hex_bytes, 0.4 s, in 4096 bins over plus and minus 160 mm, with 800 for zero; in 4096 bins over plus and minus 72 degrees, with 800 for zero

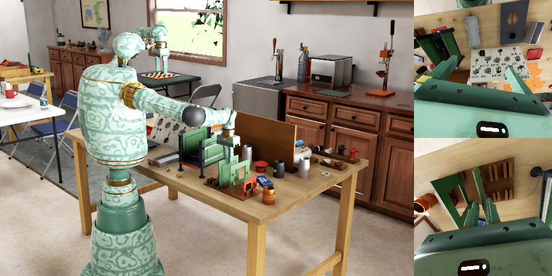R 102 731 1918, 3 100 -5, -70 6 71, 19. L -249 373 2347, 0 100 0, -41 0 91, 110. Base. Camera 872, 0 31 95, 100 0 0

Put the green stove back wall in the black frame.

800804810800800800D4B800800800800800800000800800800
